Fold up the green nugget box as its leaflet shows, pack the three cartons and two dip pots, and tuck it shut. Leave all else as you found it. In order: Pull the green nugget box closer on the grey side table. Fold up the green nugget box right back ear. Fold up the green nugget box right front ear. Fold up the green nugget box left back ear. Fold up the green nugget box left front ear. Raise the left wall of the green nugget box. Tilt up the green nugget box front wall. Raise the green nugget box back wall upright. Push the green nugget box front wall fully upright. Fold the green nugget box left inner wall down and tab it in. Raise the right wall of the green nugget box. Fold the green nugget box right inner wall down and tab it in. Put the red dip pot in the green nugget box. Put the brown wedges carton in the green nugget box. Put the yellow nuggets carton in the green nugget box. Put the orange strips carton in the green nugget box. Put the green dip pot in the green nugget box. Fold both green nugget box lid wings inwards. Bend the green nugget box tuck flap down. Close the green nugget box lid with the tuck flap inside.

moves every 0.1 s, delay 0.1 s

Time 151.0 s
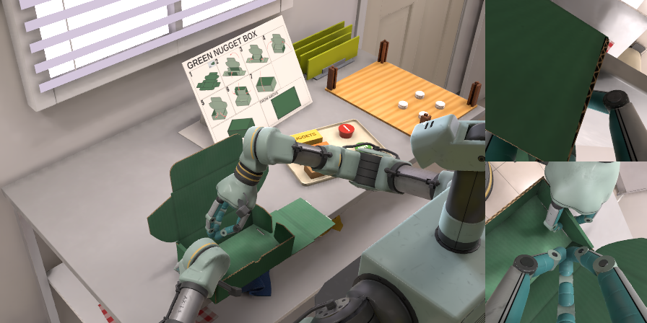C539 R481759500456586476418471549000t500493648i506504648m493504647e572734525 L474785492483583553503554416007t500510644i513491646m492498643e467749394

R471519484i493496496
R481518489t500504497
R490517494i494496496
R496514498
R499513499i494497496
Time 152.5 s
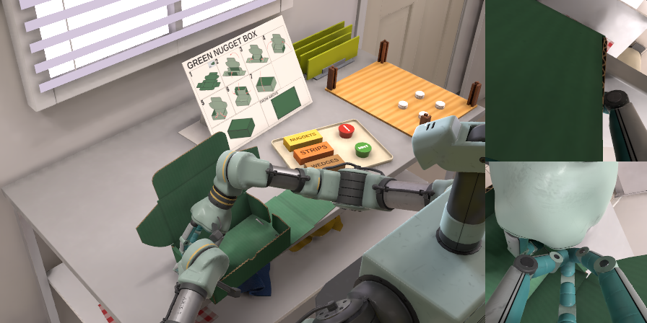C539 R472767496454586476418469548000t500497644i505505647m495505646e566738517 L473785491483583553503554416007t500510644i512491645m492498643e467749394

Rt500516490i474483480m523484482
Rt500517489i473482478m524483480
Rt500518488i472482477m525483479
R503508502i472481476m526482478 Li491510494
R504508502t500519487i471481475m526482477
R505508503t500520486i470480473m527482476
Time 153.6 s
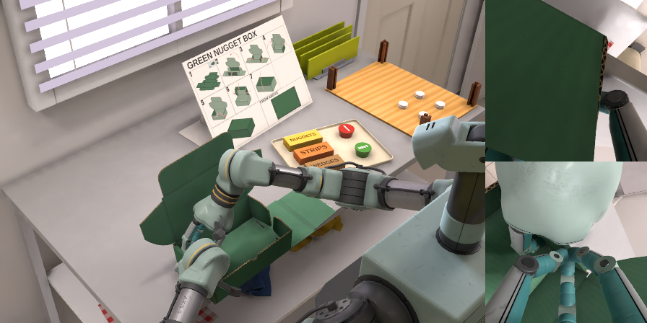C539 R474767497454585476418469548000t500495646i506505648m494505647e567738518 L473785492483583553504554416007t500510644i513492646m492498643e467749394

R507509504
Rm508494495 Li491509494
R504509502
hold
hold
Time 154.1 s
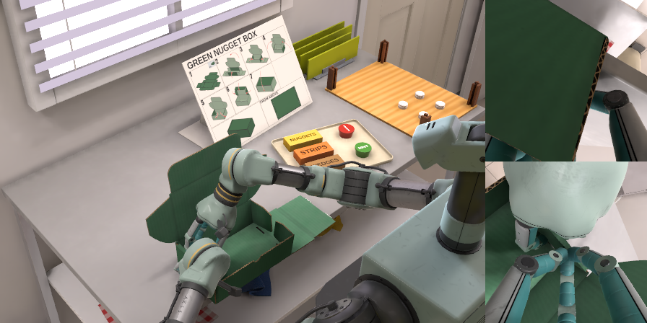C539 R475767498454585476418469548000t500495647i507505648m494505647e569738519 L473785492483583553503554416007t500510644i513492646m492498643e467749394

Li490509493
Rt500503498i492494496m505495496
Rm505495497
hold
Rt500503498i492494496m505496497
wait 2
R503505501
R503500501m505497497
R506491503501500497500
R510483505502499496500
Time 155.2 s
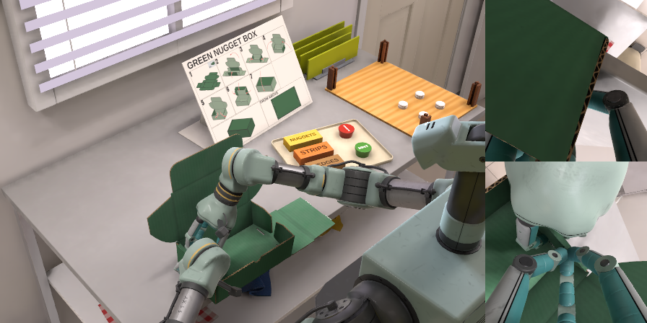C539 R475767498455586476417470548000t500494646i507505648m494505647e569738519 L473785492483583553503554416007t500510644i514492646m492498643e467749394

R521479511504498492500
R532481518506496488500m505497497 Lm505499499
R542491525508494484500 Li489508494
R546504529509493482500t500503498e510480518
R542519527508494483500i493496496
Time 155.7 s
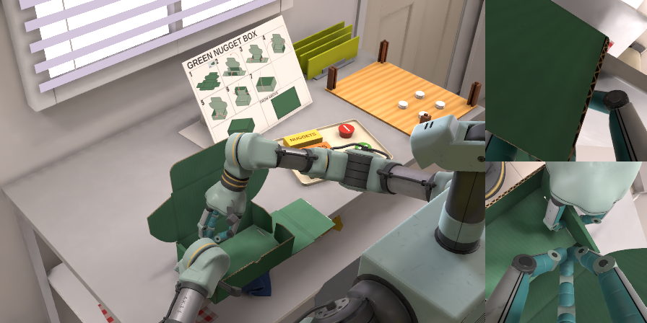C539 R487763505470594481411480541000t500493646i506504648m493504647e571728527 L473785492483583553503554416007t500510644i514492646m492498643e467749394

R533532522506495486500
R522543514504497491500
R513549508
R507547504
R503539501
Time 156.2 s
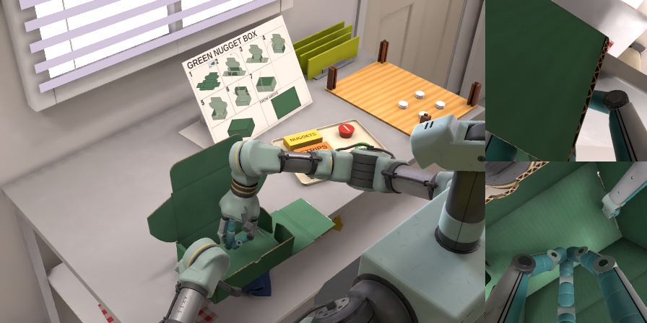C539 R496779511483597486408489536000t500493646i506504648m493504647e575734527 L473785492483583553503554416007t500510644i514492646m492498643e467749394

R502528500 L501499501499499502500
R501520500 L500499502498497503500
R501513499 L500499504496495506500
Rm504498497 L500499506495493509500
Rt500514492i479488485m518490487 L499499508494491511500
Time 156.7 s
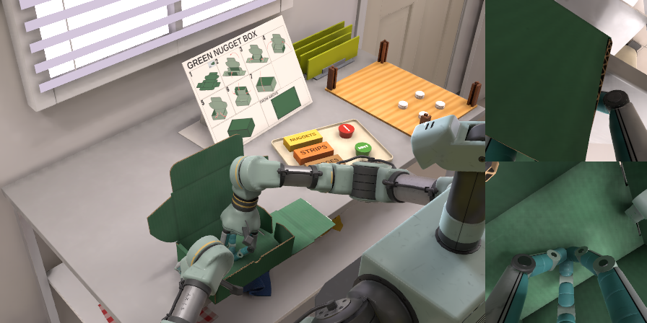C539 R496786512482597486408488536000t500493646i506504648m494504646e576738525 L473785492477584549504551414006t500511644i514493646m493499643e468749398

Rt500518489i475486480m522487483 L499499509494491512500t500498499m504498499
R501505499i475485480m523486483 L498499509495491510500i489506494
R501501499t500518490i474484479m523485483 L498499508497493509500t500496498i490505495m504499498
R502491499499500501500t500518489i473484478m524485482 L499500506499495507500
R504479499497500502500t500520489i472483477m525484481e504495506 L500500504501497505500
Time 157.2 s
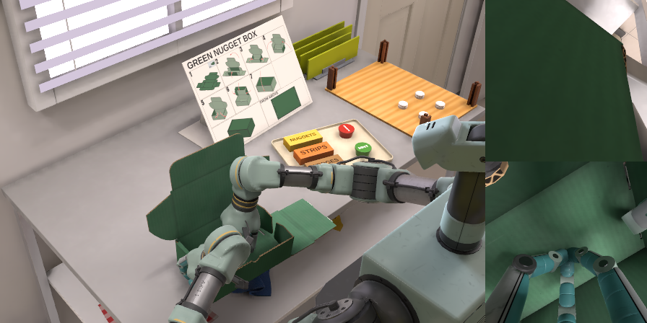C539 R496786512483597486408489537000t500495645i505504647m495505646e576738525 L472785494462583541507547412007t500512644i513494645m492499643e470751406

R507463500494500507500t500520487i472482476m526484479e513493513 L501501502502498504500
R511450502490500512500t500521486i471482474m527483477e523494518 L501502500503499503500
R515445503487500516500t500522485i470481473m528483476
R519446506485500518500i469481472m528482475 L501503500503500503500
R525454512484500519500t500523484i468481471m529482474
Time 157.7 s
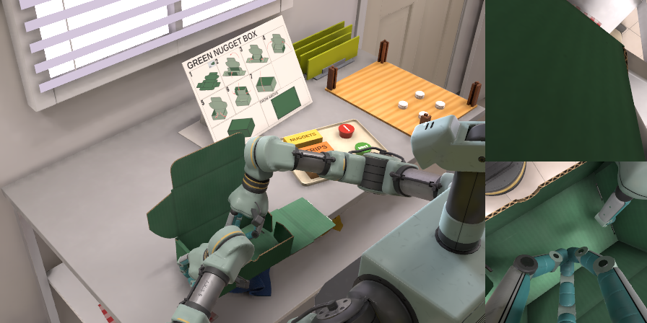C539 R500769512468591475410480539000t500496645i505504648m495505646e585736531 L472784495460581542506549413007t500512644i513494645m493499643e471751406

R532463518483500520500t500524484i467480470m530481473
R540473526483500520500t500521485i470482473m527483476
R546481531484500520500t500515490i476486481m521487484e565525505
R549486534484500520500t500509494i484491489m513492491e564525499
R549491534484500520500t500502498i492496495m505497497e561525494
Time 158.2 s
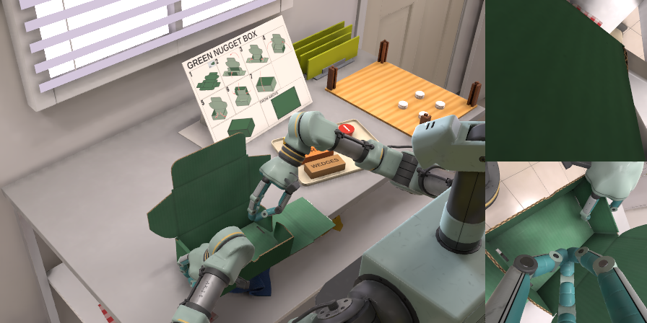C539 R516757522444570455418464546000t500495646i506504648m494505646e609743536 L472784495460581543506549413007t500512644i513494645m492499643e471751406

R549497535484500520500t500500499i495497497m502498498e556524490
R548505536484500520500
R547511537484500520500
R545514536484500519500
R539514531486500517500
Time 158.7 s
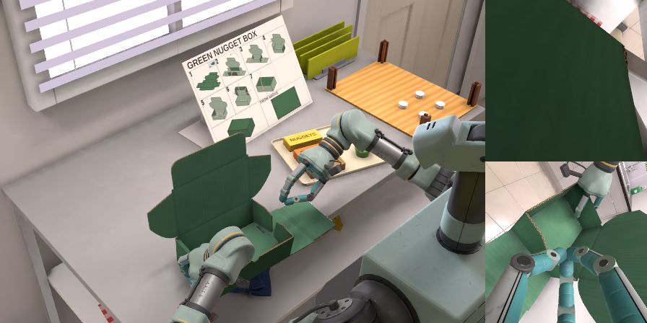C539 R534759536429541443429455554000t500493646i506504648m493504646e629752531 L472784495460581543506549413007t500512644i513494645m492499643e471751406

R531512525489500514500
R519507515
hold
R503500502
hold
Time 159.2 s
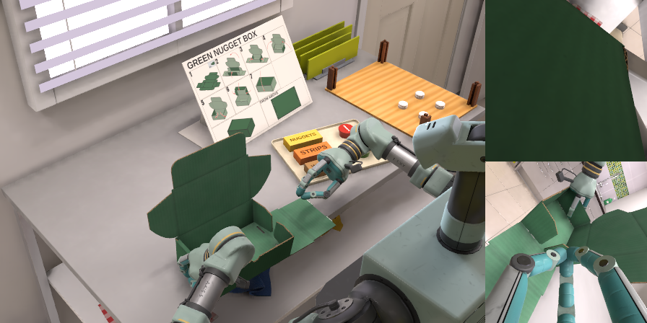C539 R540761541426530440434452558000t500493646i506504648m493504646e634755528 L472784495460581543506549413007t500512644i513494645m492499643e471751406

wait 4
R499500499
hold
hold
hold
Rt500503499
hold
hold
Rt500494502i503502501m496503502
Rt500454508i539522507m460523508
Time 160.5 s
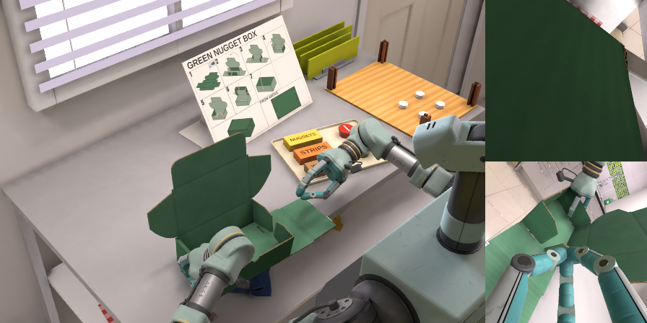C539 R540762541426530440434452558000t500492646i507504648m493505646e633755528 L472784495460581543506549413007t500512644i513494645m492499643e471751406

Rt500411492i577544492m428542496
Rt500413481i576544484m426543485
Ri552530477m449529478
Rt500476483
Rt500493493i509505492m487507488
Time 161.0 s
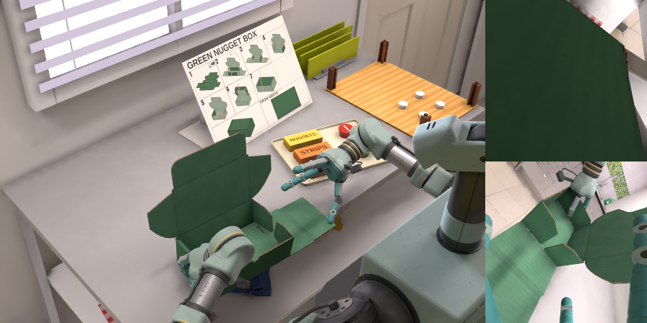C539 R540762541426530440434452558142t500395632i587551637m412551636e633755528 L472784495460581543506549413007t500512644i513494645m492499643e471751406

Rt500496496i507504494
Rt500495495i506503494m495503495
Rt500498497i505503494m498501498
Rt500500499
R496499496
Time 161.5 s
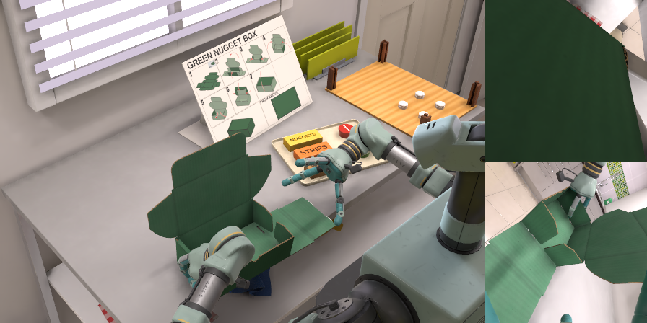C539 R540762541426530440434452558142t500391627i594554631m405555629e633755528 L472784495460581543506549413007t500512644i513494645m492499643e471751406

R490500492500501500500
R479502485
R467504477500502500500e477515489
R458505471500502500500
R454505468500503500500
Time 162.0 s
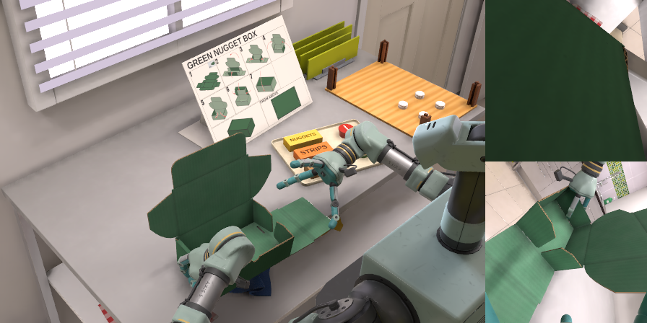C539 R533763537425530441435452559142t500391627i595555629m405556629e628758526 L472784495460581543506549413007t500512644i513494645m492499643e471751406

R456505469
R462504472500502500500
R470503477
R477502482
R485501488
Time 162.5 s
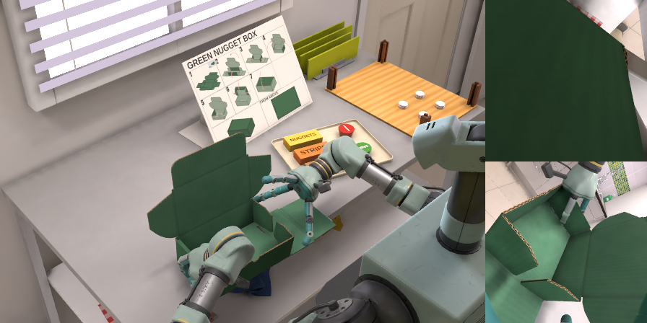C539 R517765526424530443436453560142t500391627i595555629m405556629e619763521 L472784495460581543506549413007t500512644i513494645m492499643e471751406

R491500493
hold
hold
R500500499
hold
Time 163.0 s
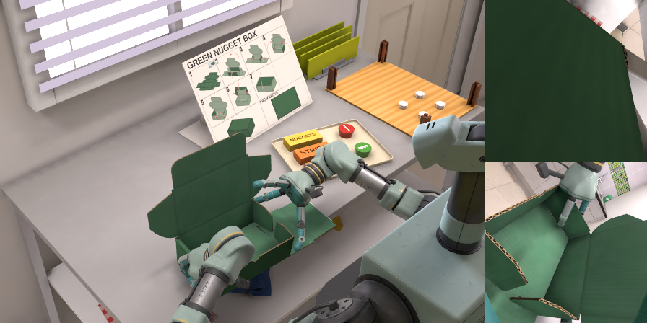C539 R514765524424530443436453561142t500391627i595555629m405556629e617763521 L472784495460581543506549413007t500512644i513494645m492499643e471751406

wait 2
Rt500504503i496497503m504497503
Rt500512510i489493508m512493508
Rt500512510i489493508
Rt500501500i500500501m499500499
R500498499t500505502i493496505m507495506
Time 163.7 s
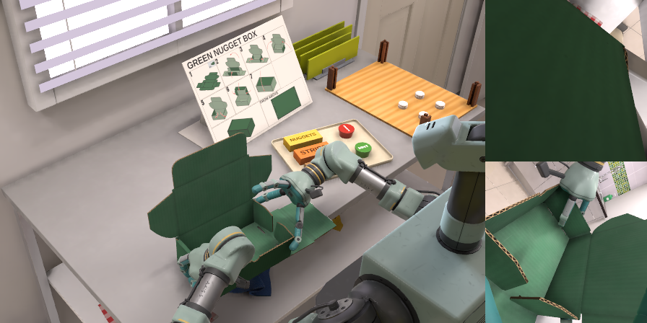C539 R514765524424530443436453560142t500398633i588551635m410552633e617763520 L472784495460581543506549413007t500511644i513494645m492499643e471751406

Rt500517507i476486512m524485514
Rt500530512i457475515m543475518
Rt500528510i461478510m540476515
Rt500534512i465480503m540472510
Rt500525510i487493501m525476508
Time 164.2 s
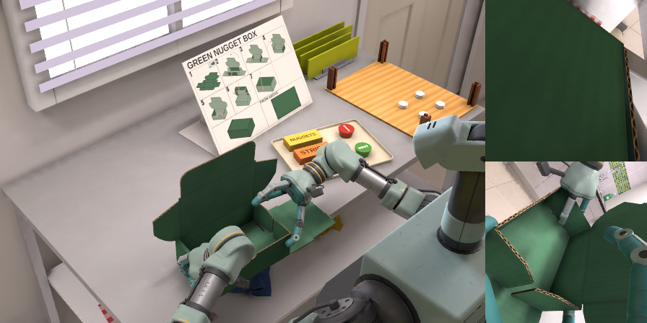C539 R515765524424530443436453561130t500412640i539522650m430549642e617763521 L472784495459581543506549413007t500512644i513494645m492500643e471751406

Rt500517509i507504501m513480508
Rt501510506i524514499m502485505
Rt501507504i527515496m498488503
Rt501506503i522512495m498491502
Rt501506503i515509495m499494502
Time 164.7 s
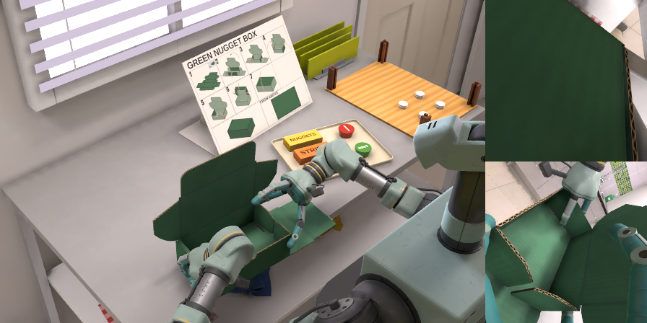C539 R515765524424531442435453560142t500407640i566538647m420546640e617763521 L472784495460581542506549413007t500512644i513494645m492500643e471751406

Rt501505502i511507495m500497501
Rt501505502i508505496m501498501 L501505500501500502500
Rt501504502i506503497 L501505500500500501500
R498499497499501501500i504502498m503498502 L500505500499501500500
Rt500503502 L500505500497502499500
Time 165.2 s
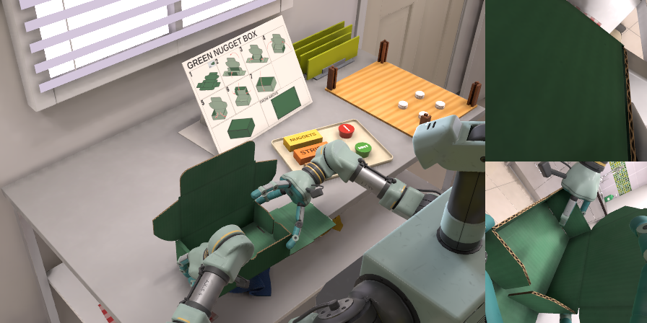C539 R514765524424530443436453560142t500407640i576544643m416547638e617763521 L472784495461583541507547412007t500512644i513494645m492499643e471751407

Ri502501499 L500505500497502498500
Rt500502501m505498503 L500505500496503498500
L500505500496502498500
L500504500497502498500
Rm505498503 L500504500
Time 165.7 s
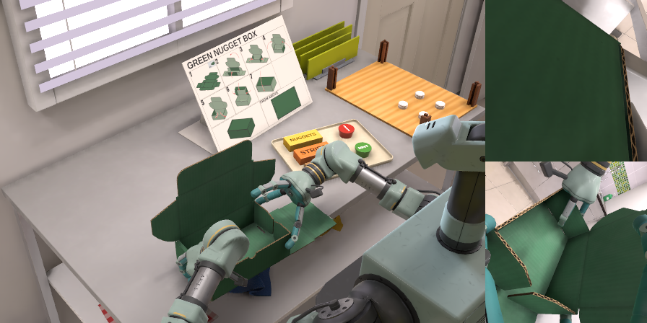C539 R514765524423530443436453561142t500408640i578545642m416548638e617763521 L472785495465586537505542409006t500511644i513493645m492499643e470749408

R499499498 L500504500499501499500
hold
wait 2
Rm502499502
Rt500501500m500500501
R499500498t500498499i501501499m499501499
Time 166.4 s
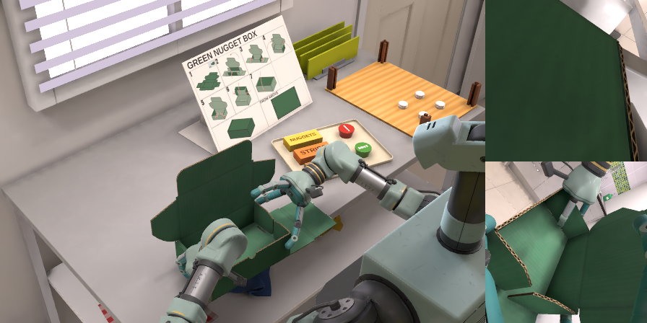C539 R514765524423530443436453561142t500408640i578545642m414549637e617763520 L472785495466586537505541409006t500511644i512493645m492499643e470749408

Rt500497498i503502498m499501498
Rt500496497i504502497m498501497
hold
R500499500
R500500500
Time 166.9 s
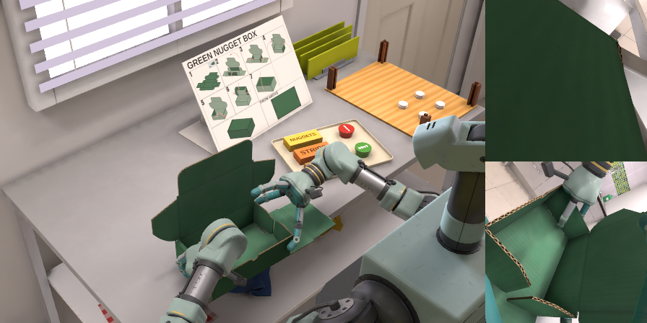C539 R514765524423530443436452561142t500402636i582547639m411551633e617764520 L472785495466586537505541409006t500510644i513492645m492499643e470749408

R500501500
R500501500m501499501
hold
R500500500t500503502i496498502m503498503
Rt500506504i492495505m507495506
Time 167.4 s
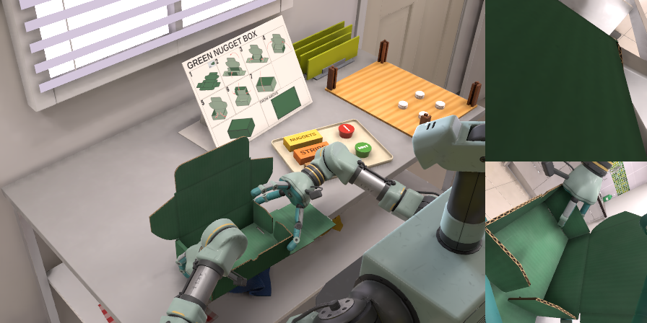C539 R514766524423529443436452561142t500402636i581547639m412552633e617764520 L472785495466586538505541409006t500510644i513492645m492499643e470749408

Rt500510505i486492507m512492508
Rt500511505i486492506m514491508
Ri491495504m511492506
Rt500507504m508494505
R499499498t500504503i502501500m504496503
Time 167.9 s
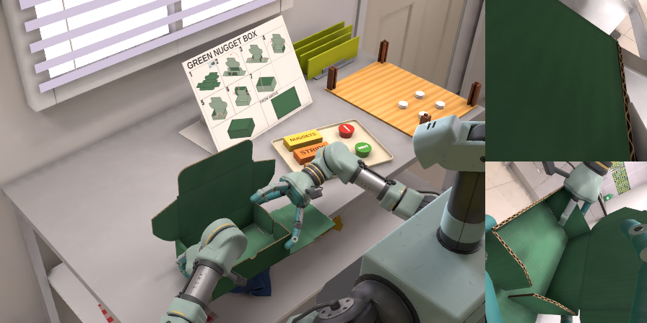C539 R514766524423530443436453561142t500409640i566538647m419548638e617764520 L472785495466586537505541409006t500510644i513492645m492499643e470749408

Rt500503502i504503499m502497502
Rt500502502i505503498m501497502
Rt500501501i505503498m501498501
Ri504502498m501498501
Ri504502499
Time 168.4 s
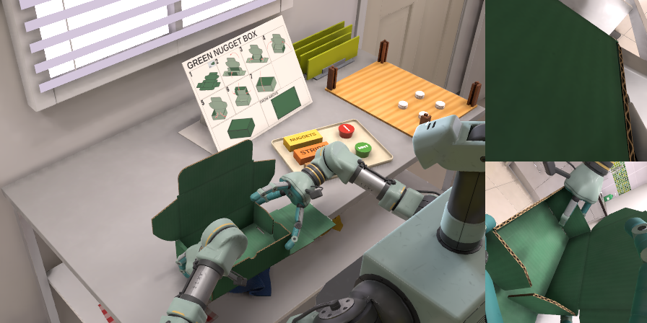C539 R514766524424530443436453560142t500407640i572542645m417549637e617763520 L472785495466586537505541409006t500510644i513492645m492499643e470749408

Rt500502501m501498501
Ri502501499 L500505500501500500500
Rt500501501 L500506500502500501500
L500507500503499502500
Rm501499502 L500508500503499503500
L500510500504499503500
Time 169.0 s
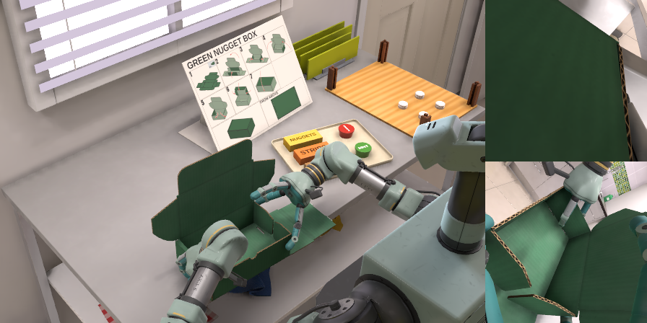C539 R514766524424530443436452560142t500406639i575543644m415549636e617763520 L472785495465585539504544410006t500511644i513493645m492499643e470750407

Rm502498502 L500512500504500504500
L500513500505500504500
L500514500505500505500
L499515500
hold
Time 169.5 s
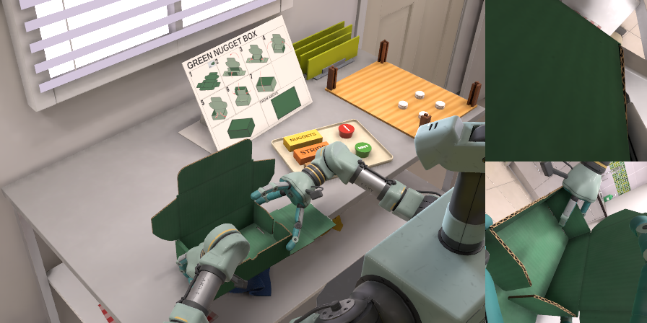C539 R514766524424530443436452560142t500405639i575543643m415550636e617763520 L472785495464583542504546411006t500511644i513493645m492499643e470750406

hold
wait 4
Lt500489494i481510489m514504492
Lt500480487i470517477m525511480
Lt500475482i465520469m530513473
hold
